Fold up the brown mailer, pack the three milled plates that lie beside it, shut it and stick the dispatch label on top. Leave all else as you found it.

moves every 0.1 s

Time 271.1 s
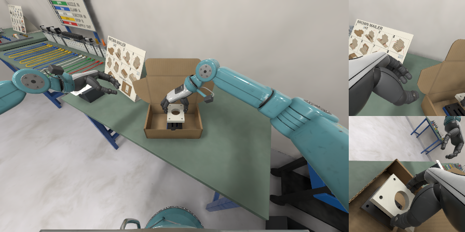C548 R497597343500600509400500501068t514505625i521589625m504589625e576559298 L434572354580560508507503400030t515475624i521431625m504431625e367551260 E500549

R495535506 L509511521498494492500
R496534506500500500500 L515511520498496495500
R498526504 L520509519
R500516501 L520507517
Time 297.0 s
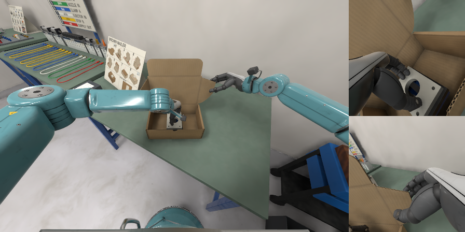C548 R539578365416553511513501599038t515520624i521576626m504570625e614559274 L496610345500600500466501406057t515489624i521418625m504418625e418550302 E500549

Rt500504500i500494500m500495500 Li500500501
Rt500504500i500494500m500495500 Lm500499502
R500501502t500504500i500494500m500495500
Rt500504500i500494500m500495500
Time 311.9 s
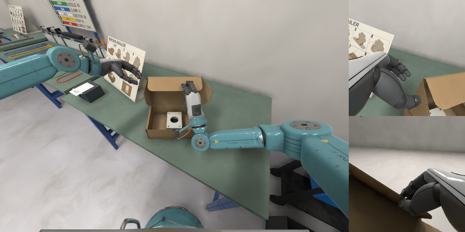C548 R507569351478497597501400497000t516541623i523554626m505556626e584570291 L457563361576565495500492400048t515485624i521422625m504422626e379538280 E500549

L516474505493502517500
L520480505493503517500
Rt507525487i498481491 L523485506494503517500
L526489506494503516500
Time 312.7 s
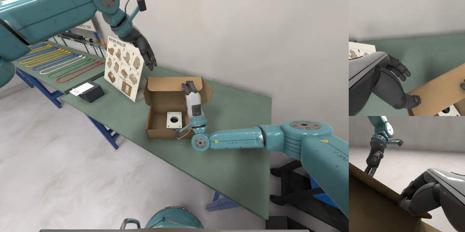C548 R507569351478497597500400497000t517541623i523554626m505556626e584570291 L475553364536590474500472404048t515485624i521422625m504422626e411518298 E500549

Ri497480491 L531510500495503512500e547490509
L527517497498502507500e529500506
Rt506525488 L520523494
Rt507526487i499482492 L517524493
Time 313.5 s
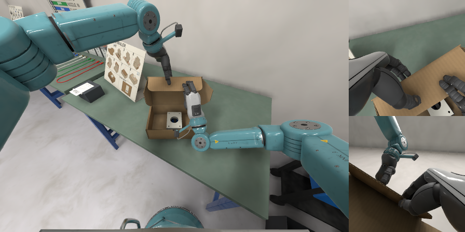C548 R507570351478497597500400497000t516541623i520554626m505556626e584570291 L490567360524592469501468405048t515485624i521422625m504422626e425521302 E500549

Ri500482493 L502511497
Ri498481492 L501506499
Lt500499500
Rt505526487i495480490
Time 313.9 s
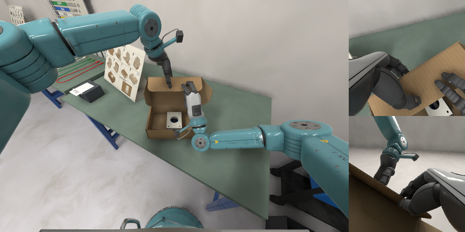C548 R507570351478497597500400497000t517541623i523553626m505556626e584570291 L491569359524592469501468405049t515486624i521422625m504422626e424522302 E500549

hold
Rt504520491i496485493m500492496
Rt502507498i499495499m500497499
Rt501500500i501501500m500501500 Lt501498500
Rt501499500i502501500m500501500
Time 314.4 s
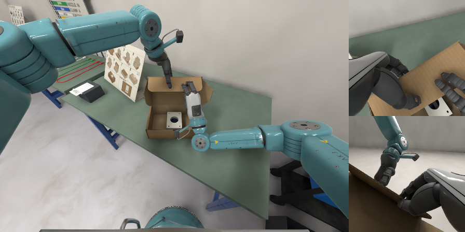C548 R507570351478498597500400498002t517539624i523556627m505557626e584570291 L491570359524592469501468405048t515485624i521422625m504422626e424522302 E500549

Rt501499500i501502500m500502500 Lt501498500
Rt501498500m500502500 Lt501498501m500500499
Rt500494499i501506499m500505499
Rt499488500i500515499m500510499
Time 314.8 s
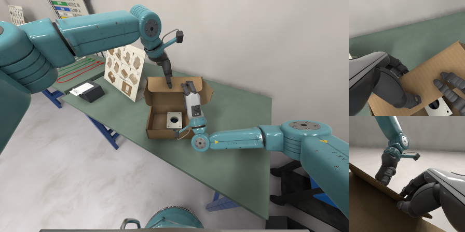C548 R506571351478499598500400499010t517535623i524560626m505561626e584571291 L491570359524592469501468405048t515485625i521422625m504422625e424522302 E500549

Rt498484501i499519498m500515499
Rt498482501i498516499m500515500
Rt499489501i498508500m500509500
Ri499502500
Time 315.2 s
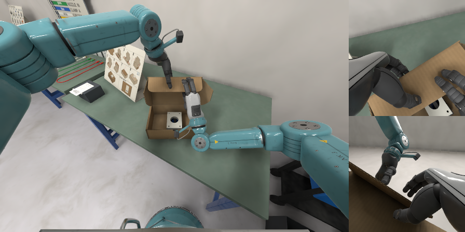C548 R506571351478499598500400499045t515517625i522578625m505577625e584571291 L491570359524592469501468405048t515485625i521422625m504422625e424522302 E500549

Rt500498500
Lt500498499
hold
hold
R501500499
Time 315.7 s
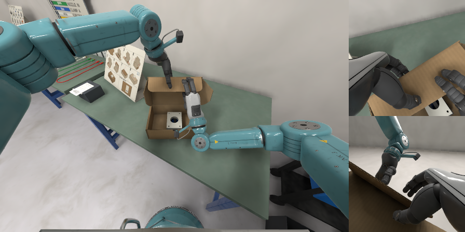C548 R506571351478499598500400499046t515516625i522577625m505578625e584571291 L491570359524592469501468405048t515485624i521422625m504422625e424522302 E500549

R503500491 Lm500500501
R505500481
R507500476498500499500
R509498476495500497500
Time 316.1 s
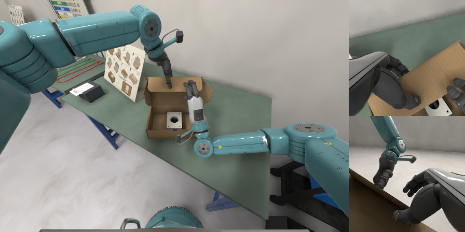C548 R508571345478500598499400500046t515516625i522577625m505578625e587571289 L491570359524592469501468405049t515485624i521422625m504421626e424522302 E500549

R511494484491500495500 Lt500497500
R512491492487499493500e525480495
R513490496484499492500e525475496
R513490497484499491500
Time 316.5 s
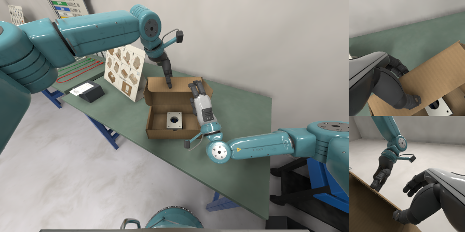C548 R513568340478520596490402518046t515516625i522577625m505578625e597564286 L491570359524592469501468405049t515485624i521422625m504422626e424522302 E500549

R512490498484498491500
R512490498484498491500
R513491498485497491500
R514492500485496490500
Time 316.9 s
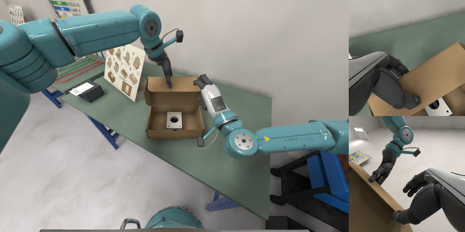C548 R519565338480544588476411539046t515516625i522577625m505578625e607553282 L491569359524592469501468405048t515485624i521422625m504421626e424522302 E500549

R514493501486494490500
R514494502487492490500
R515496504489489491500e522471475
R515497506491487492500e522474473 Lt500497500
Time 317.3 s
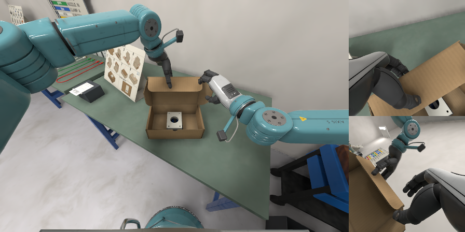C548 R525563339478562575458424550046t515516625i522577625m505578625e617541274 L491570359524592469501468405048t515485624i521422625m504421626e424522302 E500549

R514499507494485493500
R513501508496483494500
R512502509498482495500
R512503509499482496500
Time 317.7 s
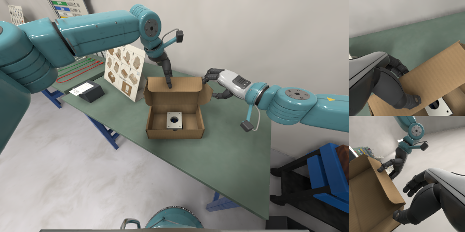C548 R530563342468569565440432543046t515516625i522577625m505578625e622536265 L491569359524592469501468405048t515485624i521422625m504421626e424522302 E500549

R511504509499482496500
R510504509500482496500 Lt500496500
R510503509500482497500
R510504509500482497500
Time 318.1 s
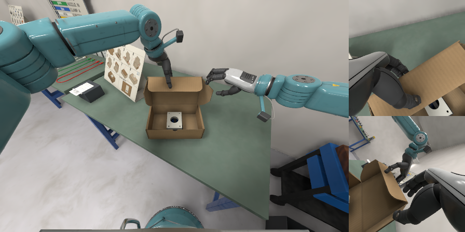C548 R534565345456571555428436525046t515516625i522577625m505578625e623533264 L491569359524592469501468405048t515485624i521422625m504421626e424522302 E500549

R510505510500482496500
R508504510500482496500
R504504511500483497500 Lm500500499
R497505512500485497500
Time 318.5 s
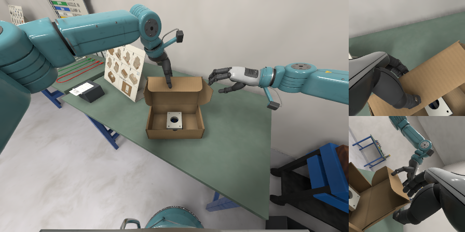C548 R537567349447573542420440505046t515516625i522577625m505578625e619532270 L491569359524592469501468405048t515484624i521422625m504421626e424522302 E500549

R487504511500491498500
R480503507
R478502503 Lt500497500
R479502501
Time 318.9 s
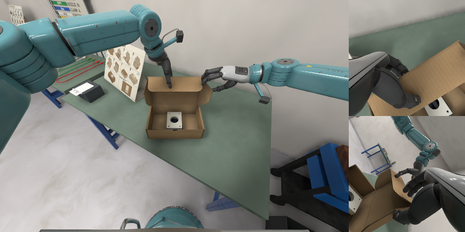C548 R530568352445574538419441499046t515516625i522577625m505578625e613532278 L491569359524592469501468405047t515484624i521422625m504421625e424522302 E500549

R481502500500500500500
R482503500t500501500 Lt501498500
R486505500
R490507500
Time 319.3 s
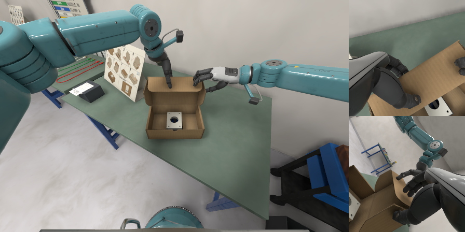C548 R523569352445575538419441499047t515515625i522577625m505578625e610533281 L491569359524592469501468405048t515484624i521422625m504421625e424522302 E500549

R495505500
Rt501502500 Lt500499500
hold
hold
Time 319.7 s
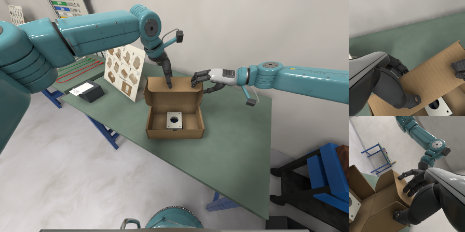C548 R522570352445574538419441499047t515516625i522577625m505578625e610533281 L491570359524592469501468405048t515485624i521422625m504421625e424522302 E500549

L497491504t500497500i500501500
L493479507t500492499i500504500m500502500
Rm499499500 L486470510e501485496
Rt501502499 L478466511500500499500t500502500i500499500
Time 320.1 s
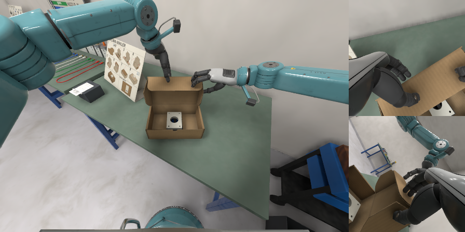C548 R522570352445574538419441498047t515516625i522577625m504578625e610533281 L488562362524592469501468405040t515479624i521425625m504423625e425518301 E500549

Rt501503499 L469470510502500495500
L463478507503500490500i500498500
Rm500498500 L463491503504500486500
Rt501502500i499500500 L467500499505499483500
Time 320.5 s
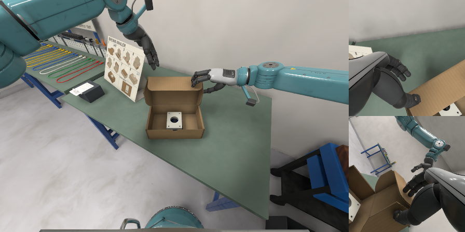C548 R522570352445574538419441498047t515516624i522578625m504578625e610534281 L476553365533590472498471404045t515483624i521423625m504423625e412518298 E500549

L470506497506499482500
Rm501497500 L471508496506500482500e454524481
L473511497505502482500e461525480
Rt501503501 L475514497504503482500e468528481
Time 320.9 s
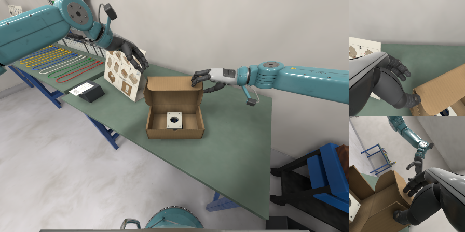C548 R522570352445574538419441498047t515516624i521578625m504578625e610533281 L464555364555581480492481402045t515483624i521423625m504423625e392528290 E500549

L479519497504504482500e474531482
L482523497504505482500
L486528497504506482500
L489531497503507483500
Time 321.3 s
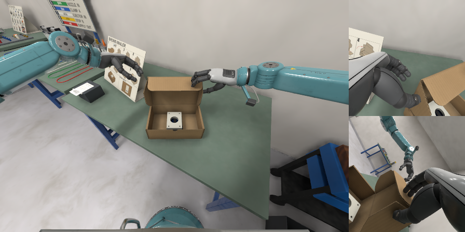C548 R522570352445574538419441498046t515517625i521578625m504578625e610534281 L456564362575563480480492402045t515483624i521423625m504423625e383542284 E500549

L495532497503507484500
L502531497503507486500
Rt500502499m500497499 L513524497502505491500
L522514498501502496500
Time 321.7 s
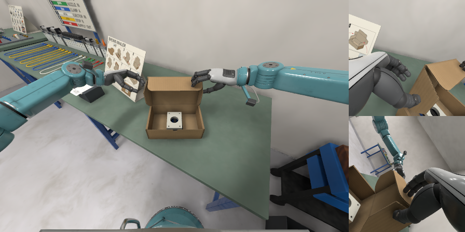C548 R522570352445574538419441498046t516517625i521578625m504578625e610534281 L457576361584548475471501404045t515483624i521423625m504423625e385556282 E500549

Rt500501499 L522506497
L518504496
L515501496e501497502
R500502500m500496500 L513500496e501497502
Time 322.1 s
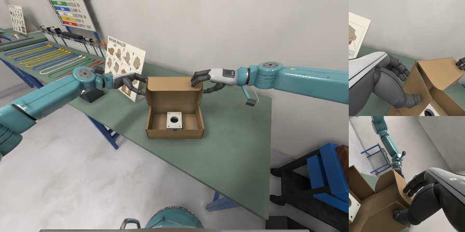C548 R522570352445574538419441498046t515516624i521578625m504578625e610534281 L465577359584548475471501404046t515483624i521423625m504423625e386557283 E500549

R500504495502500499500 L508501494503501500500e497500497
R500506490505500499500t500502500 L504502491506501500500
R501508486508500500500m499497500 L501503488509500500500
R501510484509500500500 L501503486511500500500
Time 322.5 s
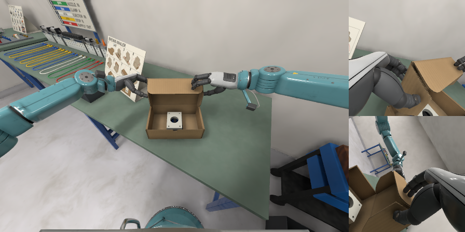C548 R522572348445571543419441494046t515516624i521578625m504577625e613536278 L467578356584549478470509405046t515483624i521422625m504423625e384558281 E500549

R501511484510500500500 L500504486511500500500i500502500
R500512485510501500500 L500505486511500500500
R500514485510501500500 L501506486511500500500m500499501
R501515485509500499500m501496500 L501506486511500500500i500503500
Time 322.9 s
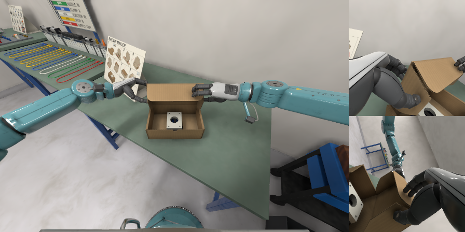C548 R522575341444564553420442485046t514516624i521578625m503578625e617543272 L467580350584553487471525408047t515484624i521421625m504422625e380562275 E500549

R501515486509500499500t501502501 L501507487511501500500
R500516487510501500500 L500508487511501500500m500501500
R500518486510501500500t502503500 L500509487512500500500i500504500
R500520486511500500500 L500511487513500500500
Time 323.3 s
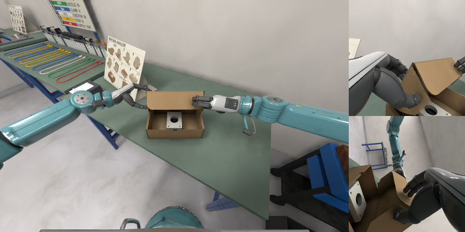C548 R522581335444555562420445477046t515516625i521578625m504578626e620551266 L467583345584554496470540413047t515484624i521422625m504422626e377567268 E500549

R500521488510501498500 L500511487512501501500
R501520489509502497500 L501511488511501501500i499503500
R501513494 L500507493507501501500
Rt501501500m500496499
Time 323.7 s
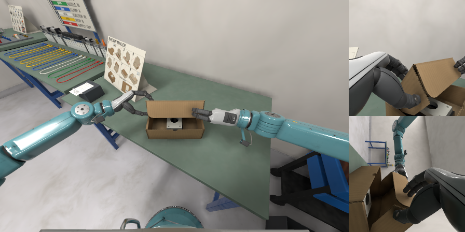C548 R522587330446548569418450471045t516517625i521578625m504577626e621559261 L467587341583555504469553421046t515484624i521423626m504422626e377574263 E500549

hold
Rt500501500
Li501503499
R500504499499502496500t500501500 L500502499501501502500
R500507495498504491500 L500505496502502505500
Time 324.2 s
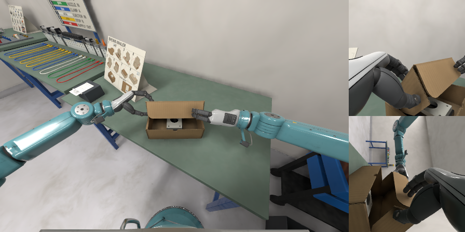C548 R522588330447550569417451472045t515517625i521578625m504577625e621558261 L467587340583556504468553422046t515484624i521424625m504422626e377573263 E500549

R500509491497505488500 L499506494503504508500i500502500
R500511491496505486500t500501500m500498500 L499506493503504509500i500501500
R500511492495505486500 L499507494504504510500e495486504
R500511493495506486500t500500499m500499500 L499507494504504510500i500501500
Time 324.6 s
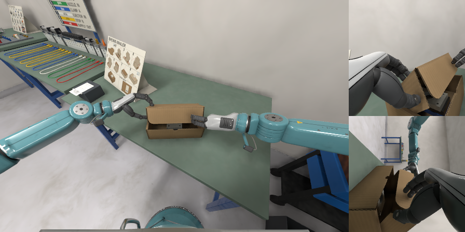C548 R522592326462561570408466480044t515517625i521578625m504575625e622547265 L467590338575566503457552426046t515484624i521424625m504422626e376569264 E500549

R500512494496506486500t500499500 L499507494503504509500i500501500
R499513494496506486500m500501500 L499508495503505509500
R498513495496506486500 L499508496503505509500
R498513496495505486500 L499507496504504510500i499500500m500501499
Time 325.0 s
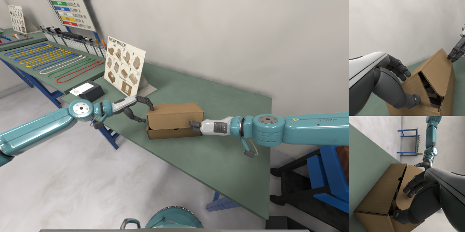C548 R523597323479570569402482489045t515516624i521578625m504575624e617535273 L466593336567574502447550431046t515484624i521424625m504422626e375566265 E500549

R502506494496504488500m500502501 L499507496503503509500
R506495490 L499506497502503507500
R512486492496504498500m500502501e509486487 L500507497502504507500
R518483499491507500500e508481484 L500509497503504509500e501498503
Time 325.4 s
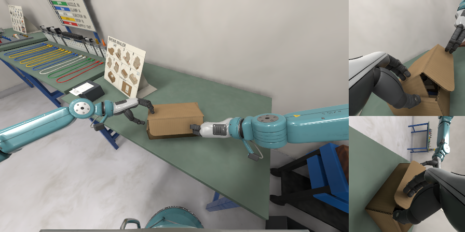C548 R526597320493575565400495496046t515516625i521578625m504577625e615527274 L465596334557582502437545437047t515484624i520423625m504421625e374563266 E500549

R520482505487510500500e504472486 L500511497504505511500i501500500m500503500e501494506
R521483508486512500500e499468488 L500511497504505511500
R520484508485512500500e495466490 L500511498504505511500m500504500
R521485509486512500500m500499500e494468490 L500510498504504510500
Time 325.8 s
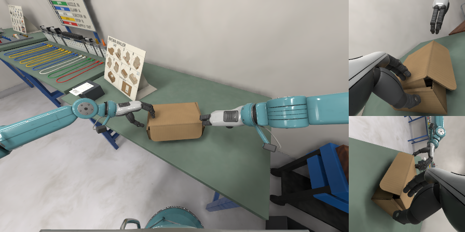C548 R535590321502587550401495512046t515516625i521578625m504578626e615514269 L465601333543590504426538445047t515484624i521423625m504420625e375561269 E500549

R520485510486513501500e497477490 L500509499503504508500m500505499
R520488509486513501500e501490491 L500509499502503506500
R519490509487513502500e505500492 L500510499500502504500m500505500
R518492509488514503500e508508493 Lm500505500
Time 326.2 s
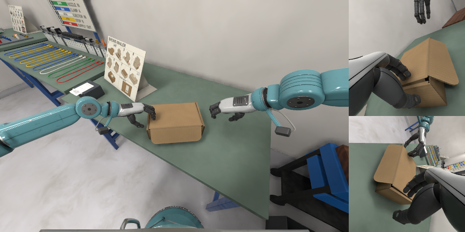C548 R544585325508595531405498531046t515516625i521578625m504577626e615509265 L465603333536593507421535450047t515484624i521423625m504421624e376561270 E500549

R517494508488514504500e509512494 L497501499498500502500m500506501
R517497508489515505500e509516495 L495488499
R517498508490515505500e509516495 L488477501500498500500
R517498508491515505500e507514496 L478472504502497498500
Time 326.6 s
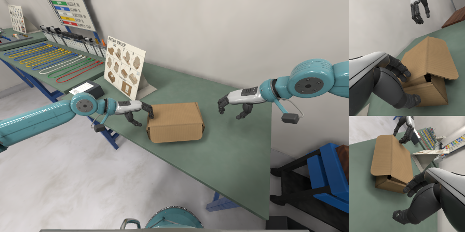C548 R551583327506599514414498551046t515516625i521578625m504577626e619515262 L462598333535594507421533449044t515484624i521423625m504426625e374558269 E500549

R516498508491515505500e506511496 L467478507504495497500m500501500
R516499508491515505500e506512496 L459487511506493496500m500497500
R513500506493512504500e504508497 L455493512508491495500m500496500
Re502503498 L453494512508491495500
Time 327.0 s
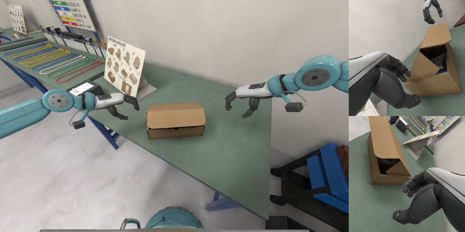C548 R558583330500600501426500568046t515516625i521578625m504577626e622520261 L446591337539590518428542445045t515484624i521423625m504424625e368554259 E500549

L453495512508491495500
R499500500500500500500 L453495512508491495500
L453495512508492495500
R500500500 L453495512508492495500
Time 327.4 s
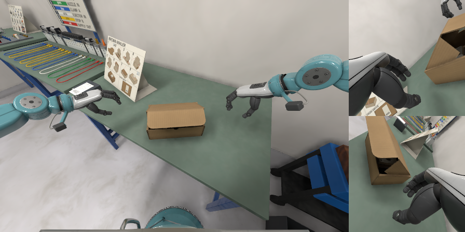C548 R558582330500600500427500569046t515516625i521578625m504577626e622520261 L426589343542584534439554442046t515484624i521423625m504423625e364553249 E500549

L454496512508491495500
L454496512508491495500e499508487
L454495512508491495500e502516489
L454496512508491495500e505523492
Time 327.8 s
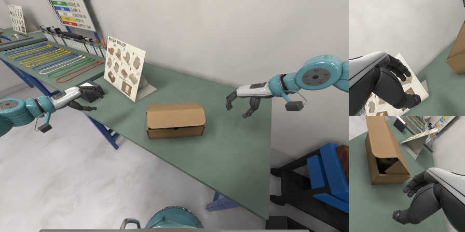C548 R558583330500600500427500569046t515516625i521578625m504577626e622520261 L406586349543576549451565442046t515484624i521423625m504423625e363557243 E500549

L454496513508491496500e508528495
L454495513508491496500e511531500
L454495512508491495500e514532504
L454495512508491495500e516531510
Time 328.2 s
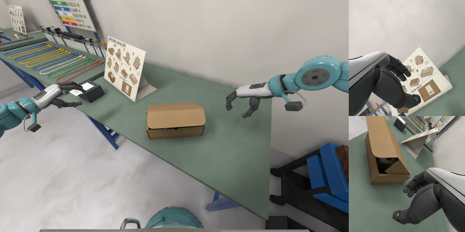C548 R558583330500600500427500569046t515516625i521578625m504577626e622520261 L387584354541567563463575444046t515484624i521423625m504423625e368569243 E500549

L465498510506493496500e514523512
L483499505503496498500e507510507
Le502502501
hold
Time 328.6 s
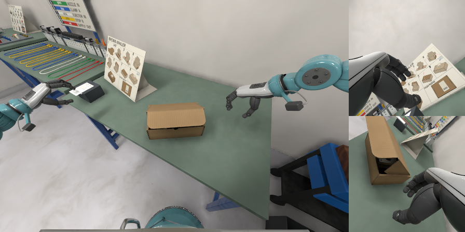C548 R558583330500600500427500569046t515516625i521578625m504577626e622520261 L377583357539561569470579447046t515484624i521423625m504423625e371575246 E500549

hold
hold
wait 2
L500499500
hold
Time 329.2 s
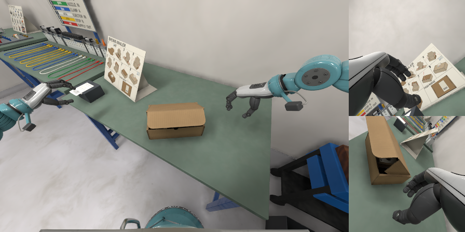C548 R558583330500600500427500569046t515516625i521578625m504577626e622520261 L377583357539561569470579447046t515484624i521423625m504423625e371575246 E500549

hold
hold
R490499517502493499500t500495500i500505500m500506500e491505519 L521493500494501501500t500506500i500495500m500494500
R479498533503485498500t500489500i500511500m500511500 L542486499488501502500t500507500i500493500m500493500
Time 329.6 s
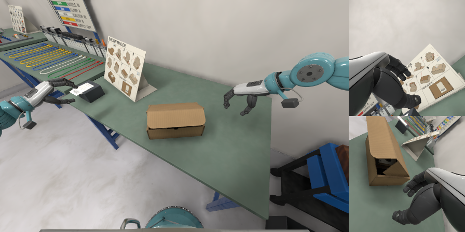C548 R555582335501600502423499563051t515514625i521580625m504580626e620520264 L383581357539566565469575442051t515486624i521420625m504420625e370573245 E500549

R474498540504482498500t500484500i500515500m500516500 L552483499486501503500m500494500
R474497540505482498500t500482500i500517500m500517500 L553484499486502502500
R475497540505483498500t500486499i500514500m500514499 L553484498485502502500
R474498539505483498500t500492499i500507500 L552484497486501502500
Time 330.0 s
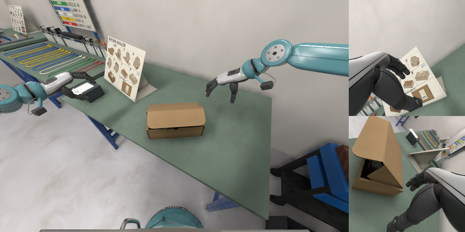C548 R544581352503600508409499541091t515494624i521601625m504600625e608522281 L405575356537579548465560428059t515490624i521416625m504416625e364557246 E500549

R471501536505483498500i500502500 L551485495487500501500
R467505532505483499500m500501500e461511530 L551487493489499500500
R464509527505484500500 L551490490491498499500
R463512521505486501500 L551492487492497498500
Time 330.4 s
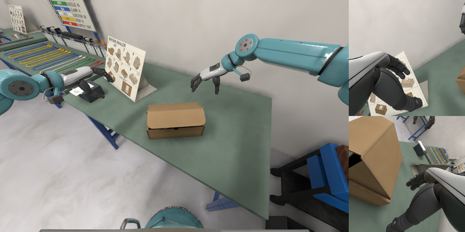C548 R530584365501599515402498517095t515492624i521602625m504602625e591528295 L427570352536586536466548419060t515490624i521416625m504416625e365552252 E500549

R462514517504488502500 L551494484494496497500
R462515515504488503500 L550496482496495496500
R462516515504488503500 L549498481497494495500
R464517513503489502500 L549498481497494495500
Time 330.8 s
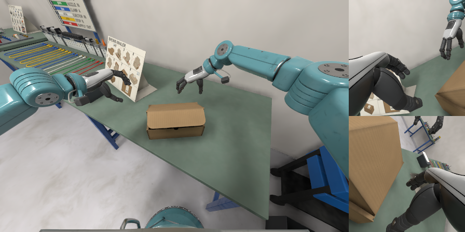C548 R513590372494598519400494499095t515492624i521602625m504602625e574537302 L448569344538586534475545414060t515490624i521416625m504416625e369558260 E500549

R472522507502492501500 L549498480498494496500
R482526502502496501500 L549498480498493497500
R490528499e490513500 L550500480498492497500e535522536
R493527497 L550502480499491498500
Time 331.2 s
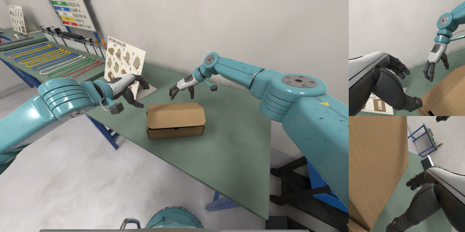C548 R506601372491598520400493493095t515492624i521602625m504602625e562544304 L469569335538585536487543411060t515490624i521416625m504416625e381568273 E500549

R496521493 L550504480501489499500
R498515491500500500500 L550506481502488501500
R500507494 L550507481502487502500
L547509482502488502500e568510525
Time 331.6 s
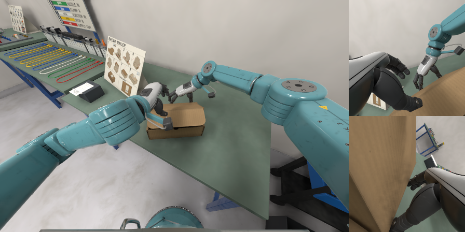C548 R505606370492598520400493493095t515492624i521602625m504602625e565547303 L490571327531585544502545411060t515490624i521416625m504416625e408577288 E500549

R500500499 L535516489501491501500
L521522497501495501500
R500500500 L511525503
L505524507499500500500
